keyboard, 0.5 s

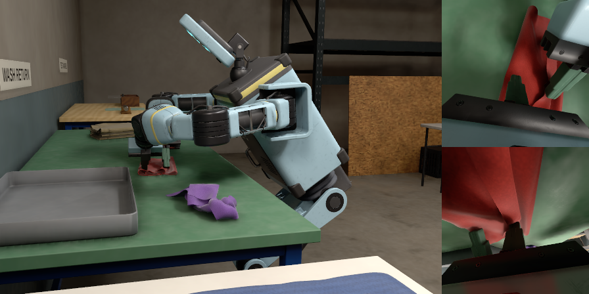R -190 320 1501, 13 80 -59, 97 0 22, 0. L -265 321 1487, -14 79 59, 98 1 22, 0. Base. Camera 339, 0 17 99, 100 -1 0

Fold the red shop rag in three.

R> d13 w3
